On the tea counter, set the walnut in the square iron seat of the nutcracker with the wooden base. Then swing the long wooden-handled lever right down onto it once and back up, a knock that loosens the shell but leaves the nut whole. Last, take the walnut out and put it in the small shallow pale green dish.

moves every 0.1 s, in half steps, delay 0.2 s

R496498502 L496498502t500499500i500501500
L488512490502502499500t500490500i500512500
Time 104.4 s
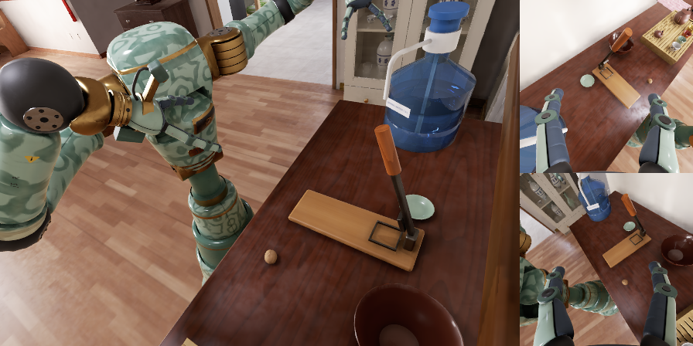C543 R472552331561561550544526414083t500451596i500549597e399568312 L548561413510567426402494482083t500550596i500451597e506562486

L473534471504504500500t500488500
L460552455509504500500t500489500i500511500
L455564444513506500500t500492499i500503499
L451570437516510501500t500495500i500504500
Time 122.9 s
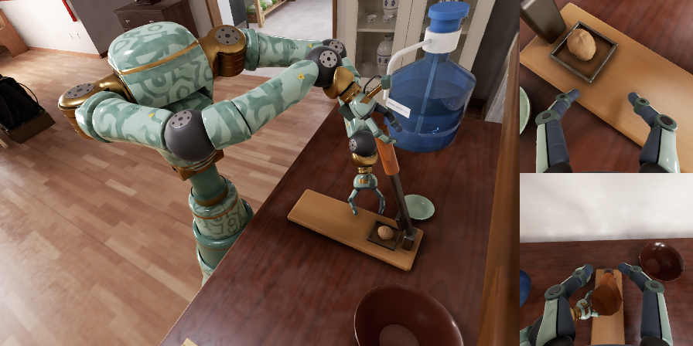C543 R546584353566564459449498414033t500477597i500521597e460566346 L544655365498579439400500503050t500528597i500468597e532583441

R463434516500496496500t500499500e489466481 L503488483496468500500
R453438523500496496500 L504492485496472500500
R453446523498496496500 L499494489497482499500
R461456521
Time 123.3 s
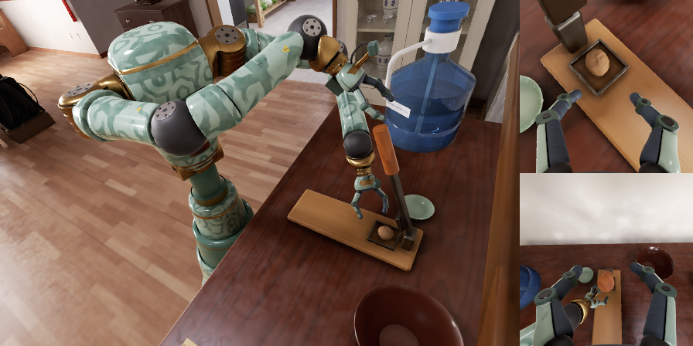C543 R541570356568562461451499413049t500470596i500529597e458560343 L546651361512579440402500480049t500530596i500470597e532583439

R478474513
hold
R496498500 L498500501
hold
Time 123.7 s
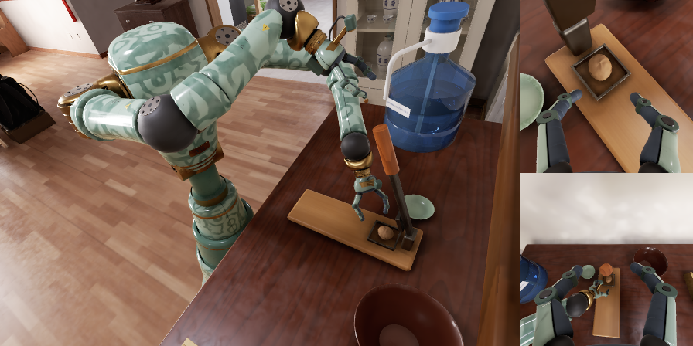C543 R535562359569561461452498412049t500470597i500530597e456556341 L546651360516578440403500475049t500530596i500470597e532584439

L496498500497498499500
L497496495496488497500e499506494
L501498488495478498500
L505498482492472497500
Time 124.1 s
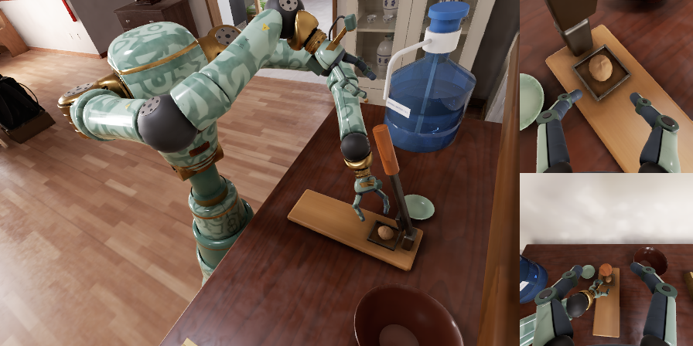C543 R534562359569561461452498412049t500470597i500530597e456556341 L546651359517578439404500473049t500530596i500470597e532585439

L506500481491470495500
L509508478493472495500
L511516472494474496500
L510518475495482498500
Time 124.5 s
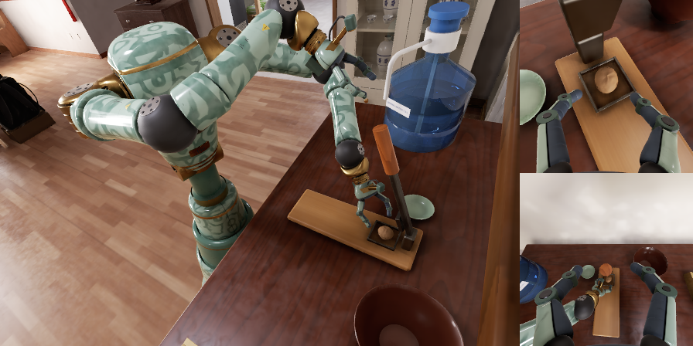C543 R534562359569561461452498412049t500470597i500530597e456556341 L548652355532574440411501454049t500530596i500470597e530589438

L506518481
L502512490500498500500
hold
L498498501
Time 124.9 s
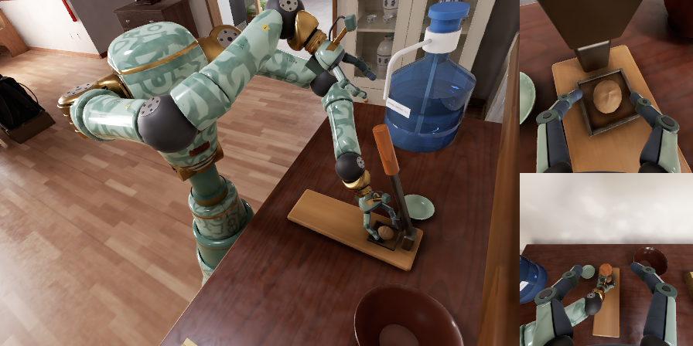C543 R534562359569561461452498412049t500470597i500530597e456556341 L551656350539572442417500444049t500530596i500470597e528596431

hold
Lt500495500i500506500
Lt500489500i500512500
Lt500489500
Lt500498500i500503499
